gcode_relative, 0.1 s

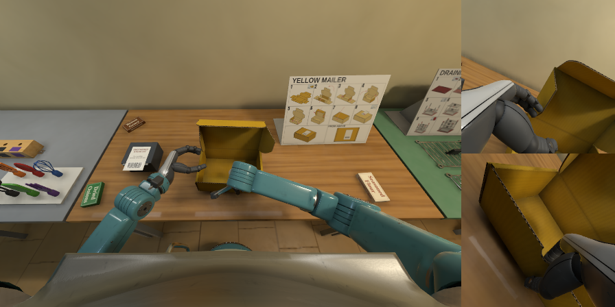R 359 -28 16, -23 -15 -96, 96 15 -25, 0, tips 18 37 124, 17 48 122, 5 47 122. L 416 106 152, 35 -87 -34, -93 -38 0, 50, tips 15 -14 124, 21 -79 125, 5 -80 125. Base. Head 0 55. Camera 125 0 593, 58 0 -82, 0 -100 0

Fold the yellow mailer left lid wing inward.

T1 G91 G1 X-0.2 Y0.1 Z1.8 A0.0 B0.0 C0.0 S0.3
T1 M100 (thumb) -0.7 -11.0 6.0
T1 M100 (index) -1.1 5.0 2.7
T1 M100 (middle) -0.3 2.2 1.5
T2 G91 G1 X-8.3 Y7.2 Z-0.1 A0.0 B0.0 C0.0 S58.3
T2 M100 (thumb) 0.0 3.9 0.0
T2 M100 (index) 0.0 -4.9 0.0
T2 M100 (middle) 0.0 -3.9 0.0
